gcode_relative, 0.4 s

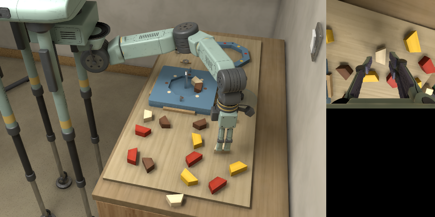R 720 -311 924, 0 0 -100, 12 -99 0, 45. Base. Camera 616 -1156 1771, -8 76 -65, 99 11 0

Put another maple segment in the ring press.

G91 G1 X1.3 Y1.2 Z-13.2 A-0.5 B0.0 C-0.6 S44.8
